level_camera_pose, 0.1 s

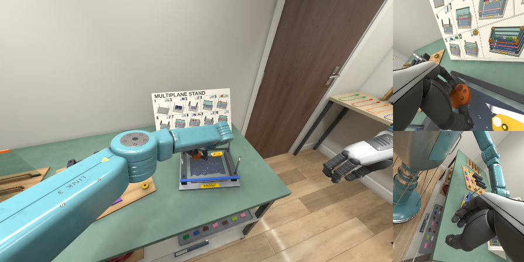R 390 325 204, 0 100 0, -100 0 4, 26, tips 16 26 125, 24 67 126, 6 68 126. L -1 500 417, 1 100 2, 92 0 -40, 26, tips 16 -19 107, 17 -75 108, 7 -45 63. Base. Head 4 39. Camera 557, 0 63 77, 100 0 0
R598581301500600500400500504026t500500500i500500500m500500500 L500625354501600502592500460026t500500500i500500500m500500500 B500500500 E500500

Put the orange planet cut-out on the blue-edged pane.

L500625354501600502592500460010t500494499i500505498
